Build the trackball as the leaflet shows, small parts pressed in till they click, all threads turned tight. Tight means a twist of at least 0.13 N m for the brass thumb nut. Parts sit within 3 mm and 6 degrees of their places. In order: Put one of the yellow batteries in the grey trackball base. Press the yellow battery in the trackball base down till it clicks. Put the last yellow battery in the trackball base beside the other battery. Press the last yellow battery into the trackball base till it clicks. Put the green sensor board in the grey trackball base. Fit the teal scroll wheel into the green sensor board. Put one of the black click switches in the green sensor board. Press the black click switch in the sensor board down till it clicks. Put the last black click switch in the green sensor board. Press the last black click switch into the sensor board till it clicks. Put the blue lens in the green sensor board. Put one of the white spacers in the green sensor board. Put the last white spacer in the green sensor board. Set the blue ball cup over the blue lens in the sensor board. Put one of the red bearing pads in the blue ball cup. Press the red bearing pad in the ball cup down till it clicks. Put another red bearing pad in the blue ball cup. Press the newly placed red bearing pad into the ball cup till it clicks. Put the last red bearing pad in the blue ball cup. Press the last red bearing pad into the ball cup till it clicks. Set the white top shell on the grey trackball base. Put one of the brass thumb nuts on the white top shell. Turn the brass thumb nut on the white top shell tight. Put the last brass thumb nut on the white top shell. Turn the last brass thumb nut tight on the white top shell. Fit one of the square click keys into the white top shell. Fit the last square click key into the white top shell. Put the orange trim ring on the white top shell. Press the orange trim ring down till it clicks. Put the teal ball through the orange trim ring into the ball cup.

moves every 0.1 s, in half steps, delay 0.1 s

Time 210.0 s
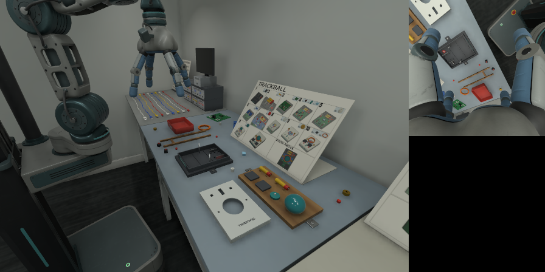C526 R467528393500600500434500575161t500407658i593500658m500593658r407500658e397480389

hold
B500500498
B500500494
B500500487
B500500479
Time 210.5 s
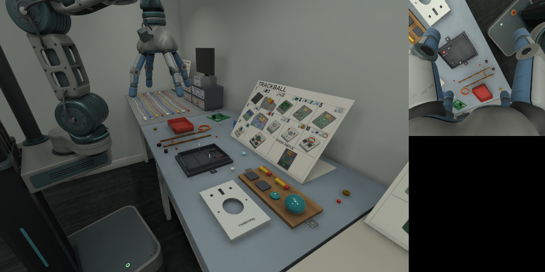C526 R467528392500600500435500576161t500407658i593500658m500593658r407500658e397480388

B500500473
B500500468
B500500462
B500500456
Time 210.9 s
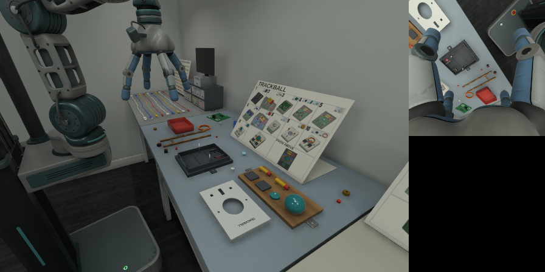C526 R466528382500600500442500582161t500407658i593500658m500593658r407500658e396480385

R499500497 B500500451
B500500447
B500500442
B500500437
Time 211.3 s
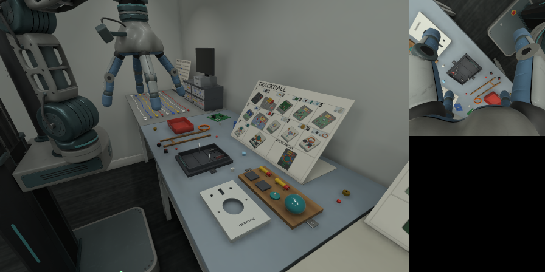C526 R461528365500600500456500590161t500407658i593500658m500593658r407500658e393480379

B500500433
B500500429
B500500426
B500500424
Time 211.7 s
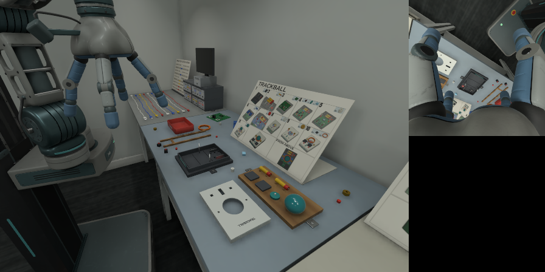C526 R451528344500600500476500597161t500407658i593500658m500593658r407500658e388480373

B500500421
B500500419
B500500418
B500500417
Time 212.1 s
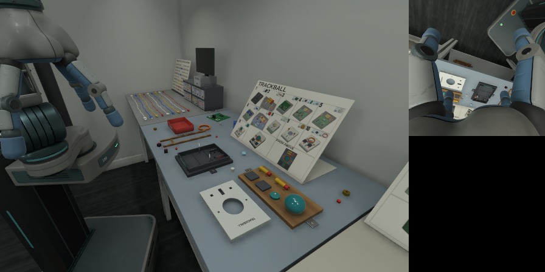C526 R434528323500600500500500600161t500407658i593500658m500593658r407500658e380480366

B500500417
R498500499 B500500417
B500500418
B500500419
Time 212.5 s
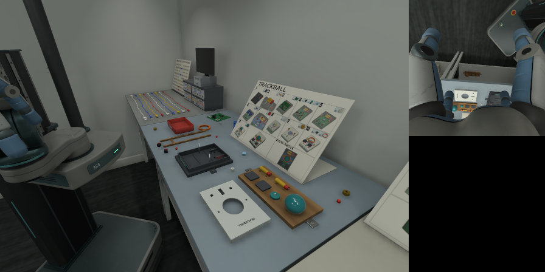C526 R411528305500600500526500597161t500407658i593500658m500593658r407500658e370480361

B500500421
B500500423
B500500426
B500500429
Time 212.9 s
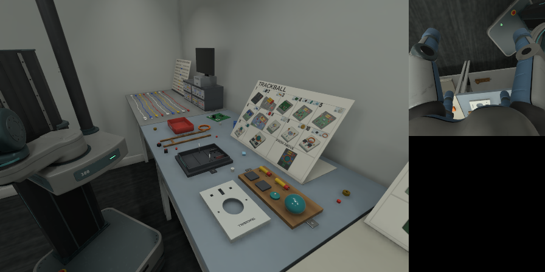C526 R386528295500600500548500588161t500407658i593500658m500593658r407500658e360480359

R502500501 B500500432
B500500437
B500500442
B500500446
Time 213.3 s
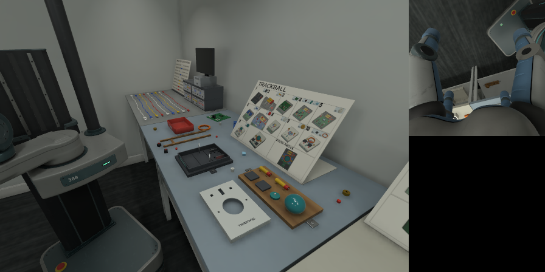C526 R364528292500600500565500576161t500407658i593500658m500593658r407500658e351480360

B500500451
B500500457
B500500463
B500500468
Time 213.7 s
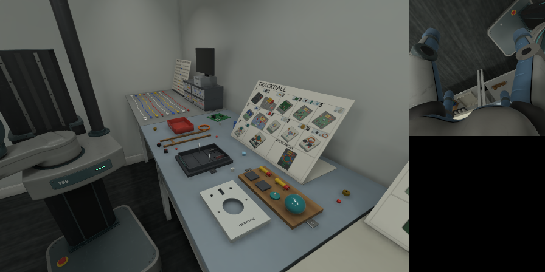C526 R348528292500600500575500566161t500407658i593500658m500593658r407500658e345480361

B500500474
R503500499 B500500480
B500500487
B500500493
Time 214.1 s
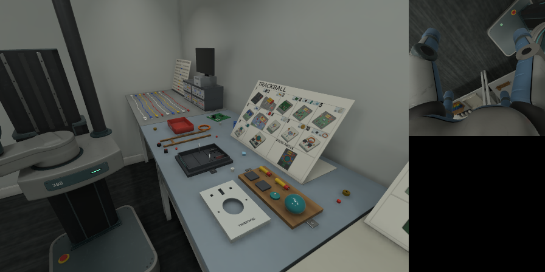C526 R340528293500600500580500560161t500407658i593500658m500593658r407500658e341480363

B503500498
B514500500
B528500501
B540500501
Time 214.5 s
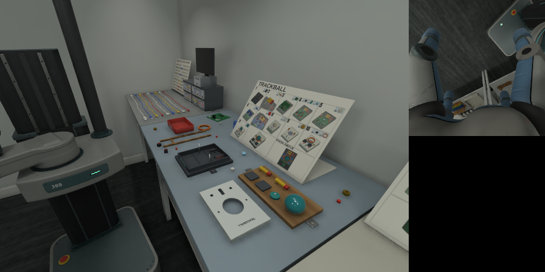C526 R341527290500600500581500559161t500407658i593500658m500593658r407500658e342480361

B549500501
B556500500
B558500500
B556500500
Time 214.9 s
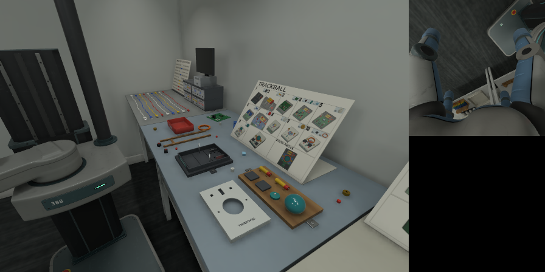C526 R355528271500600500581500559161t500407658i593500658m500593658r407500658e355480344

R499498502 B550500500
B541500500
B529500500
B515500500
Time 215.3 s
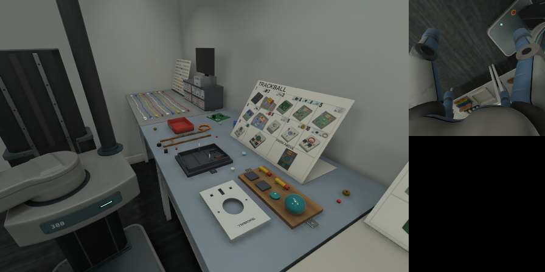C526 R368528254500600500581500559161t500407658i593500658m500593658r407500658e368480326

B504500502
B500500508
B500500516
B501500524
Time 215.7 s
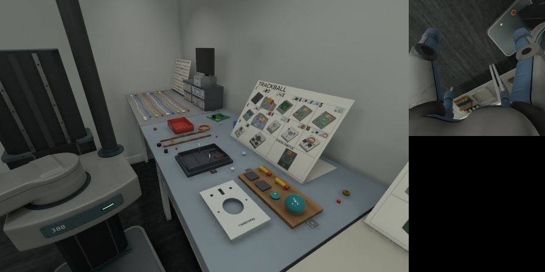C526 R370527252500600500580500560161t500407658i593500658m500593658r407500658e371480322

B502500530
R502500501 B502500537
B502500544
B502500550
